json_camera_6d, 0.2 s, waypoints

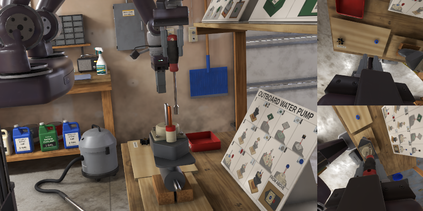R 41 -150 1047, 6 97 22, 99 -4 -11, 32. L 9 -59 1328, 7 97 23, 14 22 -97, 19. Base. Camera 533, -7 -97 -23
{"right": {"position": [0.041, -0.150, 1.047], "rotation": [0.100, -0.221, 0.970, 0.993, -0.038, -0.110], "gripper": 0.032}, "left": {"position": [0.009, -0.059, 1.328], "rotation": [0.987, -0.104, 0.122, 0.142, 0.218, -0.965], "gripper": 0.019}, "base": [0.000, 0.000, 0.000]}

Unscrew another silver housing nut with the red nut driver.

{"right": {"position": [0.041, -0.145, 1.023], "rotation": [0.873, -0.157, 0.463, 0.485, 0.168, -0.858], "gripper": 0.022}, "left": {"position": [0.009, -0.059, 1.328], "rotation": [0.987, -0.103, 0.120, 0.140, 0.218, -0.966], "gripper": 0.019}, "base": [0.000, 0.000, 0.000]}
